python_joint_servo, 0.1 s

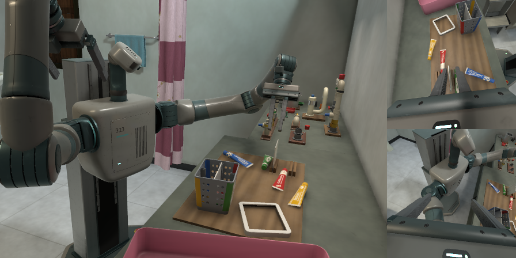R joints 102 35 -8 105 -17 114 8, 234 -259 373, -35 57 -74, 84 54 2, 128. L joints 96 61 -57 100 -64 98 -22, 560 317 172, 17 -50 -85, -94 -33 0, 26. Torso joints 426. Base. Camera 980 -692 486, -59 75 -30, 77 63 4
right.servo_j([1.785, 0.607, -0.147, 1.838, -0.304, 1.984, 0.131])
right.gripper.move(0.128)
left.servo_j([1.683, 1.070, -0.994, 1.737, -1.119, 1.712, -0.383])
left.gripper.move(0.026)
torso.move(0.426)
base.move(0.000, 0.000, 0.000)

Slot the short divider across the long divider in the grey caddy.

right.servo_j([1.865, 0.713, -0.313, 1.816, -0.213, 2.019, -0.044])
left.servo_j([1.651, 1.116, -0.993, 1.700, -1.125, 1.732, -0.479])
